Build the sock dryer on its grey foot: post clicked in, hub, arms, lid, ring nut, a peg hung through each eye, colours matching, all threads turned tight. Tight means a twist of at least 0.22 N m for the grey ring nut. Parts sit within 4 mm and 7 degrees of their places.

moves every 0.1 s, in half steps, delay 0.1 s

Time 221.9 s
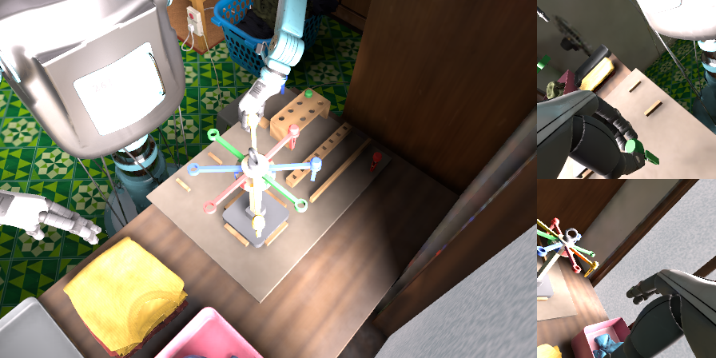C559 R417660322534594496593466489096t515488623i521606624m504606625e312644340 L491716429500600500567500574015t515471624i521440626m504442625e515653514

L468396445
L466392446e523476434
L466392446501502502500e523470427
L468392445e519466420
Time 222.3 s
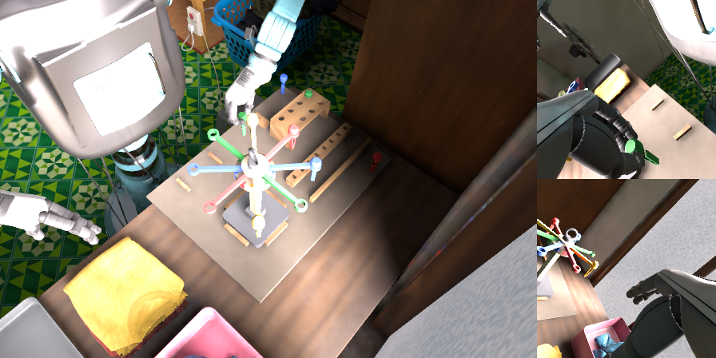C559 R417660322534594496593466489096t515488623i521606624m504606625e312644340 L485695418500600500567500574015t515471624i521440626m504442625e519650503

L467394443e514462416
L465396444
L464402442
L467408443
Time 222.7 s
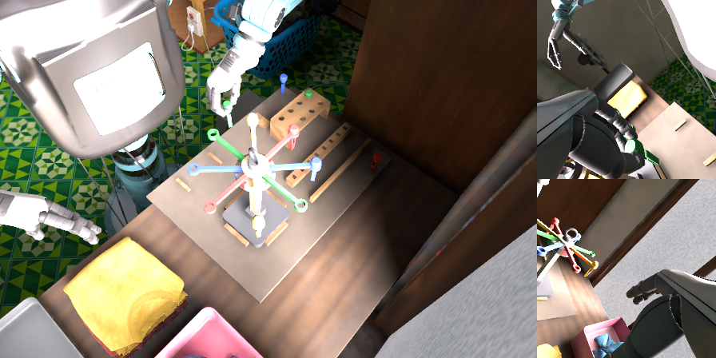C559 R417660322534594496593466489096t515488623i521606624m504606625e312644340 L478672406500600500568500573015t515471624i521440626m504442625e522642485

L469430451
L476456463
L486486478
L495506489
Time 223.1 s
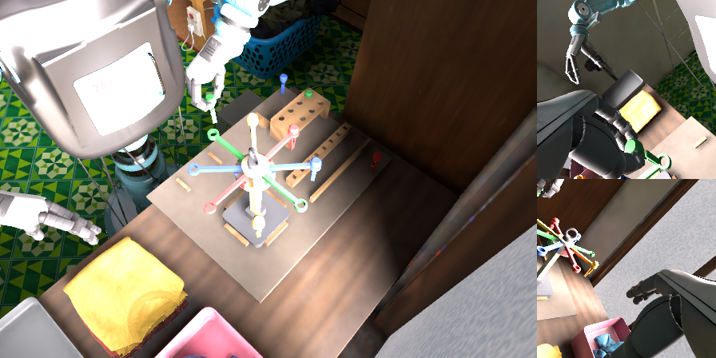C559 R417660322534594496593466489096t515488623i521606624m504606625e312644340 L471657395500600501568500573015t515471624i521440626m504442625e521634470

L499510496
hold
hold
L501510502501498504500
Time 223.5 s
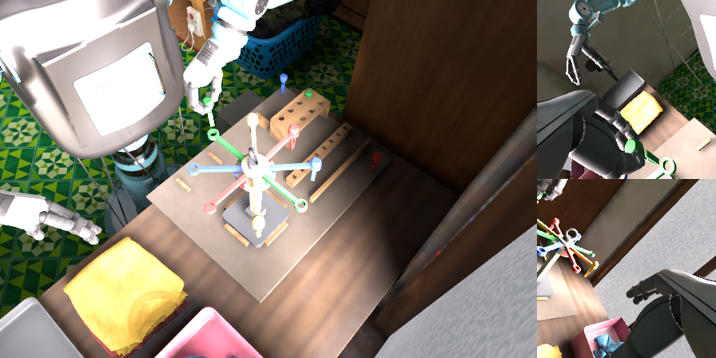C559 R417660322534594496593466489096t515488623i521606624m504606625e312644340 L471658394499600500568500573015t515471624i521440626m504442625e521634469

L503522501504498509500
L503532501e503514508
L503540501
L500540500
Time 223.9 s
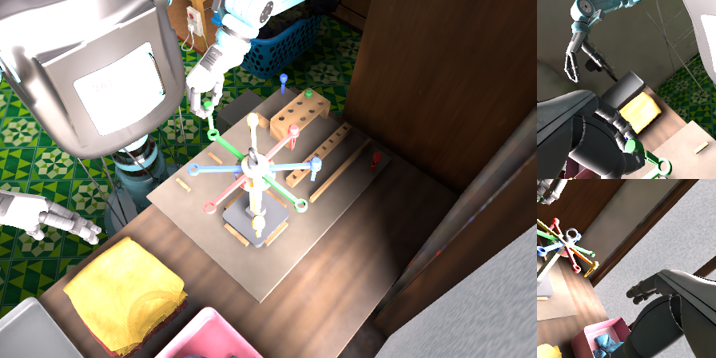C559 R417660322534594496593466489096t515488623i521606624m504606625e312644340 L471662394495600502567502574015t515471624i521440626m504442625e521637470

L498538501
L500536500
L502538499
L500538500
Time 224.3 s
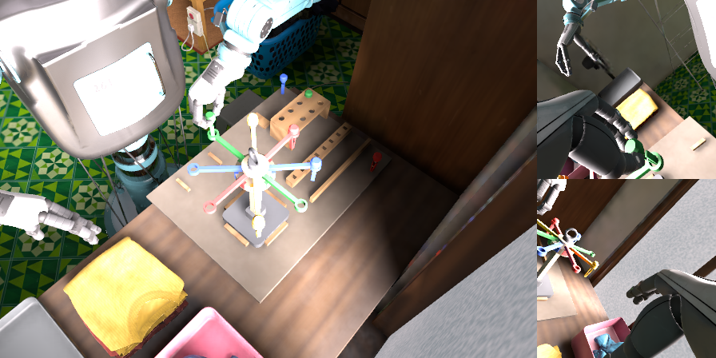C559 R417660322534594496593466489096t515488623i521606624m504606625e312644340 L471670394495600502567502574015t515471624i521440626m504442625e522641471

L500536500
L500532500
L500532500t502486496i500510496m501503499
L500534500t502484495i499512495
